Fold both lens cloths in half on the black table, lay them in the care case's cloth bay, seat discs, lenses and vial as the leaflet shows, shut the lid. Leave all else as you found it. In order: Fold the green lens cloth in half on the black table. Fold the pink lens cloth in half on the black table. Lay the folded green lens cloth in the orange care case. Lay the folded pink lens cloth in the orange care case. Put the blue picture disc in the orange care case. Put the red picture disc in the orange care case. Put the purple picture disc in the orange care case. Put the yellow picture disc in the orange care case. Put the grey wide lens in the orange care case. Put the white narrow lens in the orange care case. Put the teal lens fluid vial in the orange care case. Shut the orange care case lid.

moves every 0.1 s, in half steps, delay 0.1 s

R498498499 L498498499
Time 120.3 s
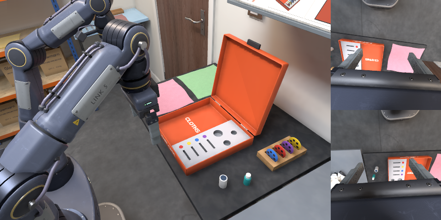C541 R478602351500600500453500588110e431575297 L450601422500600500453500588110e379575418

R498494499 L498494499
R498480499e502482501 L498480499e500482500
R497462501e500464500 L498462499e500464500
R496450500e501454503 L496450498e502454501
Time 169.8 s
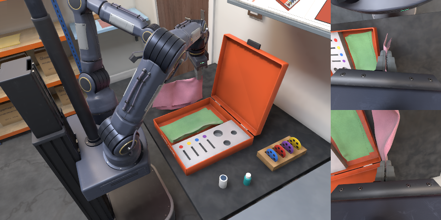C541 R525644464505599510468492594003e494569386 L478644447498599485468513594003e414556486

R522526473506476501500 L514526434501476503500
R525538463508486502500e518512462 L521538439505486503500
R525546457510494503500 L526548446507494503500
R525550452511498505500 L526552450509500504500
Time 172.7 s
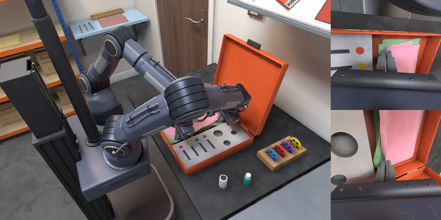C541 R543676430487588546459453578003e505584354 L496677408481596521461473588003e453581436

hold
hold
hold
R498496499 L497496501
R500480496 L499480497
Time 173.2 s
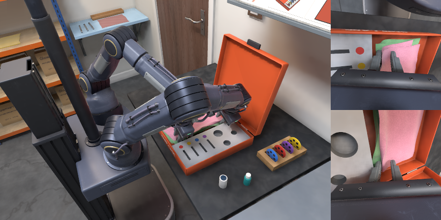C541 R543676430487588546459453578023e505584354 L496677408480596521461473588022e453581436

R500462491498500499500 L501462498
R503450484493500497500 L497450507497500496500
R509446478487500496500 L491448522495498493500
R516448472477500493500 L483454549490498489500
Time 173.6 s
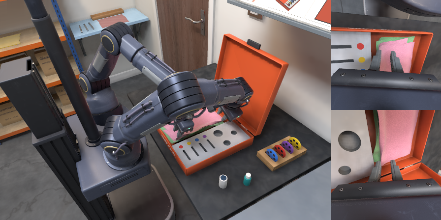C541 R545666426489590541458458580023e500579354 L495667410483597519460475588022e449575440

R517458468469500492500 L473468574485500486500
R518460467464502492500 L466472590482500482500
R513460464464502492500 L465474592484498483500
R499460455463502489500 L466476593486498487500
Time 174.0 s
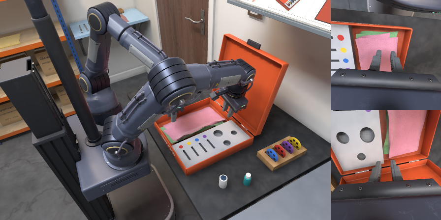C541 R549658419494598518457481588023e496573360 L489661427494600507458491590022e436562459

R478460449467502491500 L470478594489498490500
R445470449477500493500 L472482595492500494500
R419480452488500497500 L472484600495500496500
R408486456 L473486602
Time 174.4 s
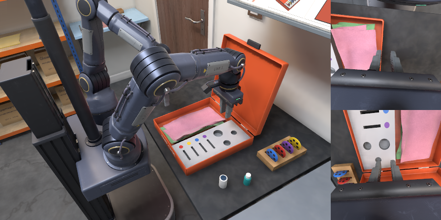C541 R541652409500600501457499590023e488568360 L484658445500600500457500590022e426557472

R412490462497500501500 L473488602
R433494472 L474488601
R453496482 L474488605
R475498492 L476488601
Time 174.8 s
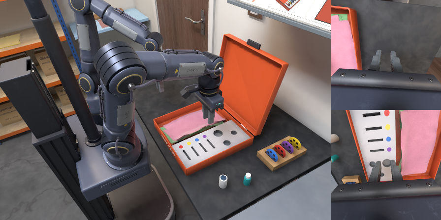C541 R524650402500600500457501590023e468561356 L478655470500600500457500590022e413556488

L474488601
L474488601
L475488599
L476488601
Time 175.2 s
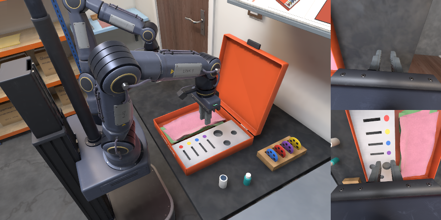C541 R523650402500600500457500590023e467561356 L474653489500600500457500590022e406557494

R498498499 L475488603
L476488595
L477488584
L483490567
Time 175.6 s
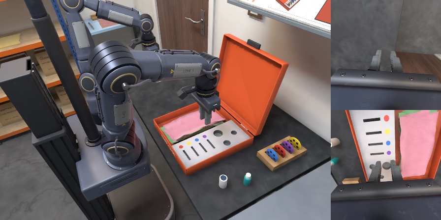C541 R523650402500600500457500590023e467561356 L469650511500600500457500590022e400558497

L488494543
L494498522
L497498507
hold
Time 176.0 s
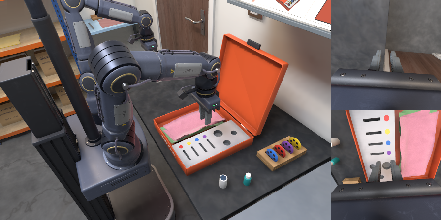C541 R523650402500600500457500590023e467561356 L467649519500600500457500590022e399558498

hold
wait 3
L499500497
hold
hold
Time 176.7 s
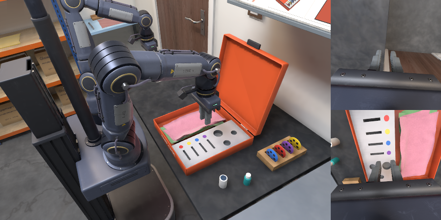C541 R523650402500600500457500590023e467561356 L467649519500600500457500590022e399558498

L498498499
hold
R504500497501496498500
R511500492501490498500
R521502488500482500500
R532504484500474500500
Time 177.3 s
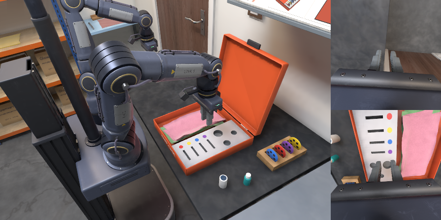C541 R525650401500600500452500588023e468561356 L467649519500600500457500590022e399558498

R538506481500468500500
R541504480500466500500
R544506479500464500500
R542506478501464498500e531514491
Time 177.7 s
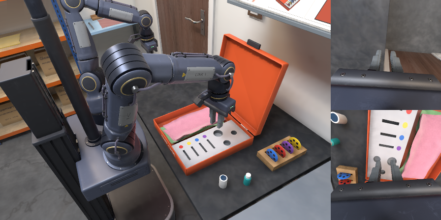C541 R535652396500600500430500571023e475563356 L467649519500600500457500590022e399558498

R542506478501464498500
R542506478498464499500
R543504481498466499500
R543504481501464498500
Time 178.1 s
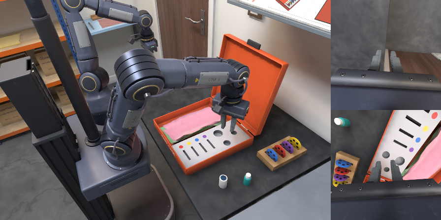C541 R545653392500600500414500550023e482567354 L467649519500600500457500590022e399558498

R544506479501464498500
R544506479500464500500
R543506481500464500500
R543506481499464497500
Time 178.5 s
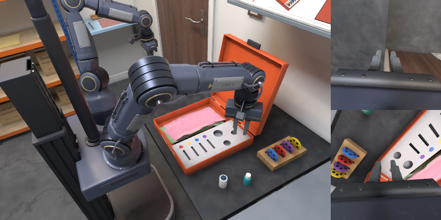C541 R554655387500600501403499525023e489571353 L467649519500600500457500590022e399558498

R542504478499466497500
R541504480500464500500
R544506479500464500500
R544506479501464498500
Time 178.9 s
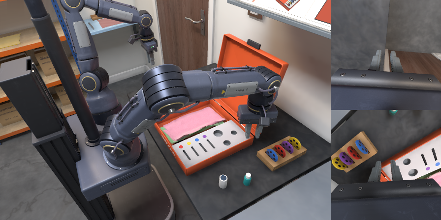C541 R563656383500600500400500501023e493574352 L467649519500600500457500590022e399558498

R544506479501464498500
R543504481498464499500
R541508480498466499500
R539510483501468498500
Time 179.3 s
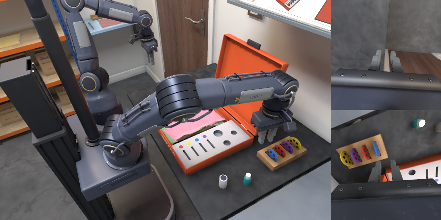C541 R572657379500600500403500475023e500581351 L467649519500600500457500590022e399558498

R532516484501474498500
R520520490500482500500
R509518495498490499500
R501508498
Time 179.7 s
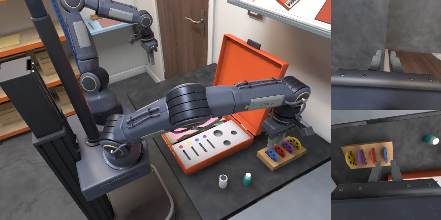C541 R579662376500600500409500458023e506587350 L467649519500600500457500590022e399558498

R498500499
hold
hold
R498510499
R498522499
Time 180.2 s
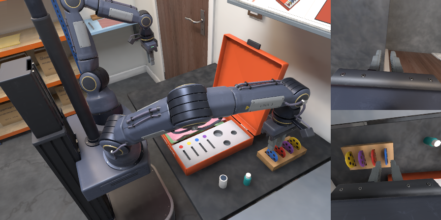C541 R579662376500600500409500458023e506587350 L467649519500600500457500590022e399558498

R498532499
R499534502500498500500
R497532501
R498522499
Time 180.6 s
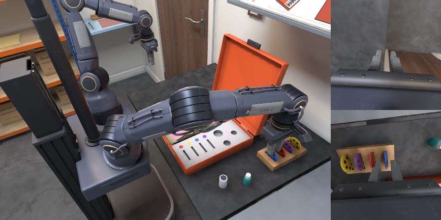C541 R579669376500600500410500457023e508589350 L467649519500600500457500590022e399558498

R498512499
hold
hold
hold
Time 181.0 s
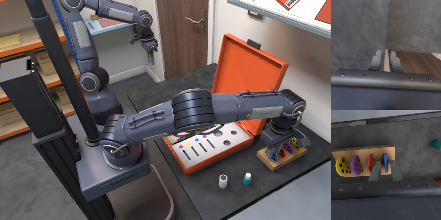C541 R579672376500600500410500457023e508590350 L467649519500600500457500590022e399558498

hold
hold
R497496501
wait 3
R497498501500500500478
hold
hold
